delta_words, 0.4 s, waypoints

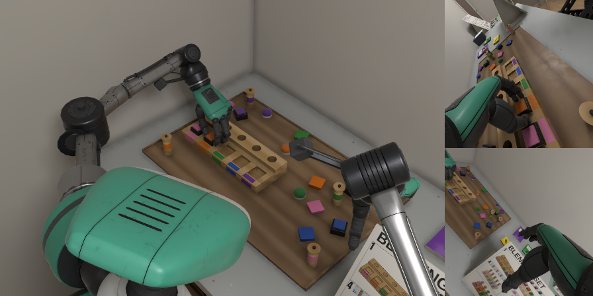R 210 649 542, 0 100 0, 52 0 85, 96, tips 15 -12 123, 21 106 124, 4 106 125, -13 107 122, -28 104 102. L -48 959 1082, 1 100 -1, -67 1 74, 34, tips 15 -22 124, 24 -71 125, 6 -71 125, -10 -42 59, -22 -41 54. Base. Camera 1009, -1 68 73, 100 2 0

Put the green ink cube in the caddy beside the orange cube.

R right 0 tipaway 0 L right 25 up 45 near 12 tipaway 0 open 16t500508500i500492500m500492500r500501505l501502503 B500500500
